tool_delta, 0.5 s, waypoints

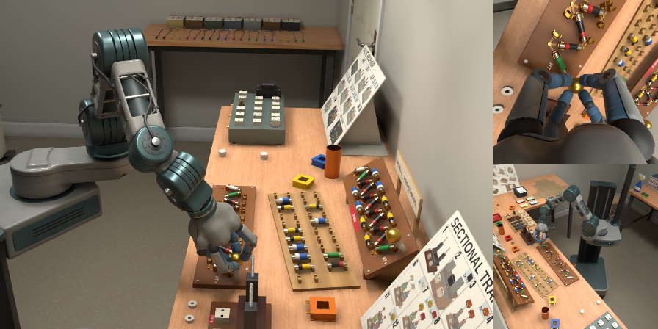R -17 719 1027, 38 88 28, 92 -33 -21, 23, tips 0 -21 156, 21 0 156, 0 20 156, -21 0 156. Base. Camera 794, 1 44 90, 100 -1 0

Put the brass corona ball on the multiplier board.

R499499504500500500504t500497500i503500500m500503500r497500500 B500500500
